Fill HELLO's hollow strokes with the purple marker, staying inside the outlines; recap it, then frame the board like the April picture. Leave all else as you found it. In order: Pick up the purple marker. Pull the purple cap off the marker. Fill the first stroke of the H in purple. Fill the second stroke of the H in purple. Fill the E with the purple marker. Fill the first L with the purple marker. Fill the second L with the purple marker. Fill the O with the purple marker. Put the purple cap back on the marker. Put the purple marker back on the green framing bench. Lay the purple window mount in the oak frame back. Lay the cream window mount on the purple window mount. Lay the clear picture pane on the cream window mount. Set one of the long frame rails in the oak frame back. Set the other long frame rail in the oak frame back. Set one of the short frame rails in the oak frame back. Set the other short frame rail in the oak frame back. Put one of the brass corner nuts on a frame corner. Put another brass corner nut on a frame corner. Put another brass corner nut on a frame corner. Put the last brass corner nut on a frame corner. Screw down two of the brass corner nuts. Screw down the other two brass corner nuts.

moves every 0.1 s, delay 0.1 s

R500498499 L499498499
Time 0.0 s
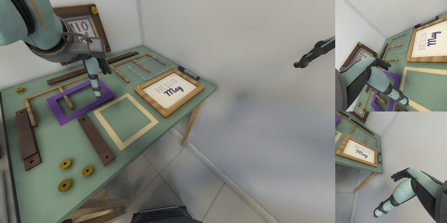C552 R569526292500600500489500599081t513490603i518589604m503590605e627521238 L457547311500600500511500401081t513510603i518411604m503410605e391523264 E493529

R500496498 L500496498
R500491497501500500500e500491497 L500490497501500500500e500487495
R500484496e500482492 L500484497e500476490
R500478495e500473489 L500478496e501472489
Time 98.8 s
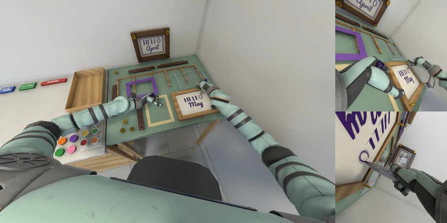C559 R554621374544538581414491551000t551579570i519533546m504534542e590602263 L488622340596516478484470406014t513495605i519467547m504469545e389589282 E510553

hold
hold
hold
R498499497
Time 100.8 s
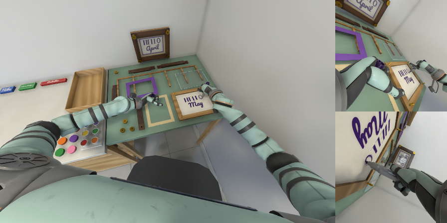C559 R556621369544538581414490551000t551579570i519533546m504534542e593603258 L488622340596516478484470406014t513495605i519467547m504469545e389589282 E510553

R500499509
R498499508
R496499507
R495499506
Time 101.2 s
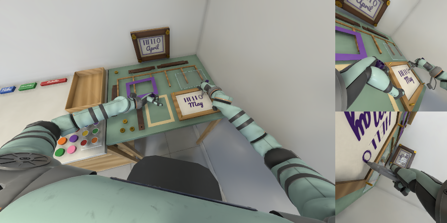C559 R556621372544538581414491551000t551579570i519533546m504534542e591602261 L488622340596516478484470406014t513495605i519467547m504469545e389589282 E510553

R494499505
R493499502
R494499500
R496499499
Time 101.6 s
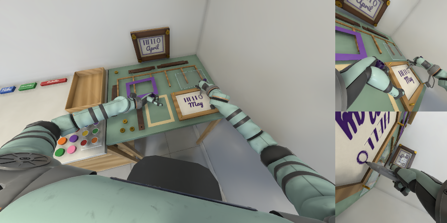C559 R553621374544538581414491551000t551579570i519533546m504534542e589603263 L488622340596516478484470406014t513495605i519467547m504469545e389589281 E510553

hold
hold
hold
R498499497
R497499494
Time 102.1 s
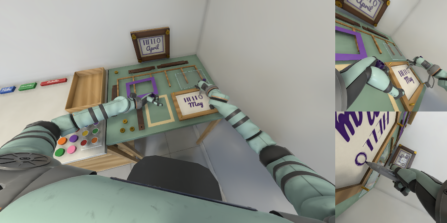C559 R552621373544538581414491551000t551579570i519533546m504534542e589603263 L488622340596516478484470406014t513495605i519467547m504469545e389589281 E510553

R497499493
R498499492
R500499491
R501499490
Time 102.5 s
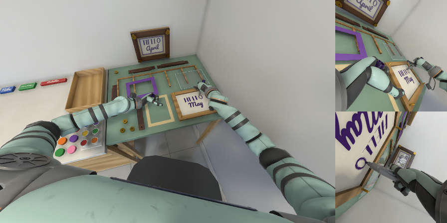C559 R552621370544538581414490551000t551579570i519533546m504534542e589604260 L488622340596516478484470406014t513495605i519467547m504469545e389589281 E510553

R502499490
R503499491
R504499492
R505499493
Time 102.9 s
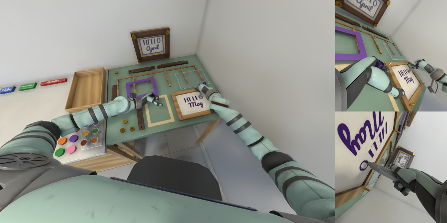C559 R553621367544538582414490551000t551579570i519533546m504534542e591605257 L488622340596516478484470406014t513495605i519467547m504469545e389589281 E510553

R506499495
R507499498
R506499501
R505499503
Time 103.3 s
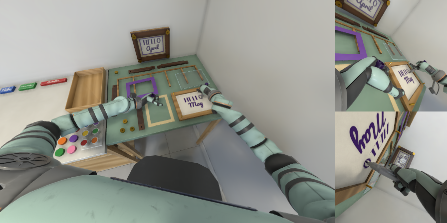C559 R555621367544538582414490551000t551579570i519533546m504534542e593605256 L488622340596516478484470406014t513495605i519467547m504469545e389589282 E510553

R504499505
R503499506
R501499508
R499499508
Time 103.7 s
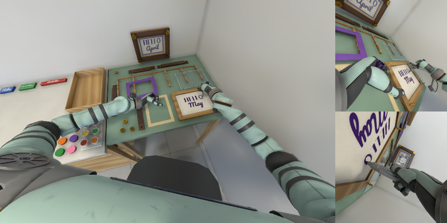C559 R556621370544538581414490551000t551579570i519533546m504534542e592603259 L488622340596516478484470406014t513495605i519467547m504469545e389589282 E510553

R498499507
R497499507
R495499506
R495499504
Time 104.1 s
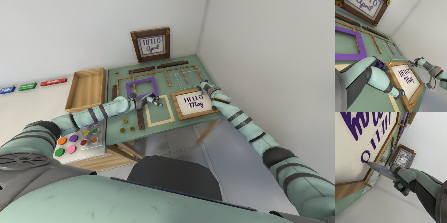C559 R554621373544538581414491551000t551579570i519533546m504534542e590603262 L488622340596516478484470406014t513495605i519467547m504469545e389589282 E510553

R495499502
R494499500
R494499498
R494499496
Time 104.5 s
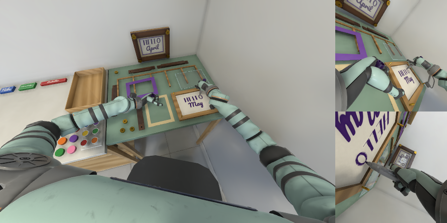C559 R552621373544538581414491551000t551579570i519533546m504534542e588603262 L488622340596516478484470406014t513495605i519467547m504469545e389589281 E510553

R496499493
R498499491
R499499490
R500499490
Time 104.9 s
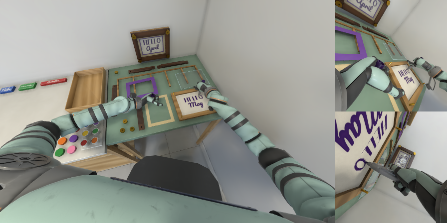C559 R551621370544538582414490551000t551579570i519533546m504534542e588605260 L488622340596516478484470406014t513495605i519467547m504469545e389589281 E510553

R502499490
R504499490
R506499491
R507499493
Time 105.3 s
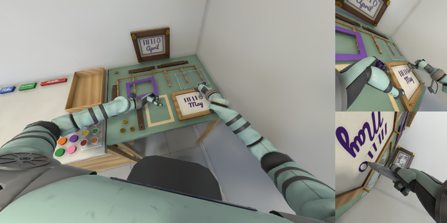C559 R552621367544538582414490551000t551579570i519533546m504534542e590605257 L488622340596516478484470406014t513495605i519467547m504469545e389589281 E510553

R508499496
R508499498
R508499501
R507499503
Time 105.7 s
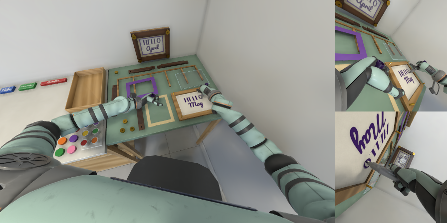C559 R556621367544538581414490551000t551579570i519533546m504534542e593605256 L488622340596516478484470406014t513495605i519467547m504469545e389589282 E510553

R506499505
R504499507
R501499508
R499499509
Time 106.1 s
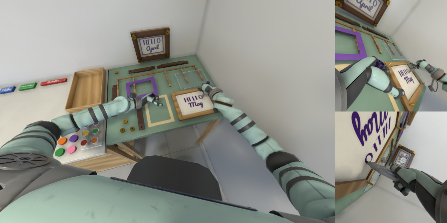C559 R557621370544538581414490551000t551579570i519533546m504534542e593603258 L488622340596516478484470406014t513495605i519467547m504469545e389589282 E510553

R498499509
R497499508
R495499506
R493499504
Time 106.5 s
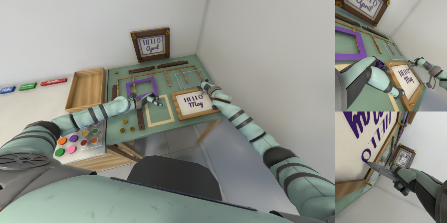C559 R555621373544538581414490551000t551579570i519533546m504534542e591602262 L488622340596516478484470406014t513495605i519467547m504469545e389589282 E510553

R493499502
R493499500
R495499499
hold
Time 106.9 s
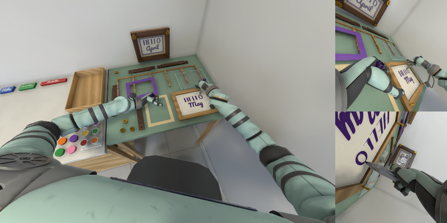C559 R553621374544538581414491551000t551579570i519533546m504534542e589603263 L488622340596516478484470406014t513495605i519467547m504469545e389589281 E510553

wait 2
R500498499
R499497498
R494497495e500500500
R489497492e497502499
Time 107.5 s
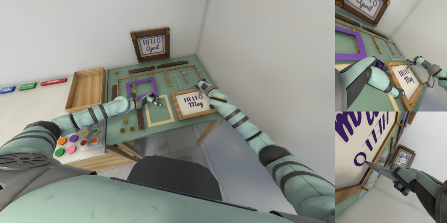C559 R551621373544538582414490551000t551579570i519533546m504534542e588603262 L488622340596516478484470406014t513495605i519467547m504469545e389589281 E510553

R488497491
R488498492
R493500495
R498501498
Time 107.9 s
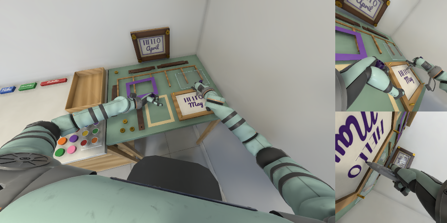C559 R547621370544537582414490551000t551579570i519533546m504534542e586605261 L488622340596516478484470406014t513495605i519467547m504469545e389589281 E510553

hold
R501499498
R502499494
R503499489
